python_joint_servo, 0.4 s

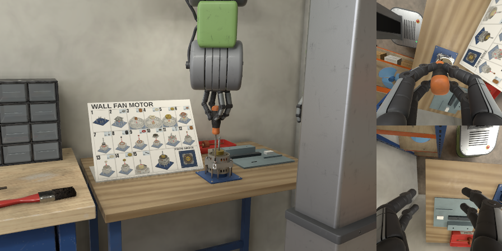R joints 46 -11 76 48 60 -148 -73, 380 -508 208, 0 1 -100, 5 100 1, 90, tips 18 -53 146, 18 53 147, -18 53 147, -18 -53 147. L joints -37 6 81 18 132 132 -1, 471 -103 235, 0 0 -100, 99 17 0, 7, tips 19 13 145, 18 -10 146, -18 -10 146, -18 12 146. Torso joints 848. Base. Camera -458 600 423, 83 -52 -19, -53 -85 1
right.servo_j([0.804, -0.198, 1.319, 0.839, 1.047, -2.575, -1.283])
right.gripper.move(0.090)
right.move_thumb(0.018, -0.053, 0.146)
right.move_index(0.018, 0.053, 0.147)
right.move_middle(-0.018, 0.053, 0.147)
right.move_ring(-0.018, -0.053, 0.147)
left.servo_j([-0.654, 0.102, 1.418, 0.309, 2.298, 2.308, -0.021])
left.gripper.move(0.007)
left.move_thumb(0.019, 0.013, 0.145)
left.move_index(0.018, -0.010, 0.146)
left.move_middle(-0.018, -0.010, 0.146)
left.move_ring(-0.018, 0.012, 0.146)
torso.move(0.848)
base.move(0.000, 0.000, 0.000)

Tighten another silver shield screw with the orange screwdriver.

right.servo_j([0.804, -0.202, 1.350, 0.814, 1.049, -2.578, -1.280])
right.gripper.move(0.091)
right.move_thumb(0.019, -0.053, 0.146)
right.move_middle(-0.018, 0.054, 0.147)
right.move_ring(-0.018, -0.054, 0.147)
left.servo_j([-0.654, 0.105, 1.453, 0.256, 2.312, 2.287, -0.918])
left.gripper.move(0.000)
left.move_thumb(0.017, 0.003, 0.141)
left.move_index(0.022, 0.007, 0.138)
left.move_middle(-0.014, 0.007, 0.138)
left.move_ring(-0.014, -0.009, 0.136)
torso.move(0.843)
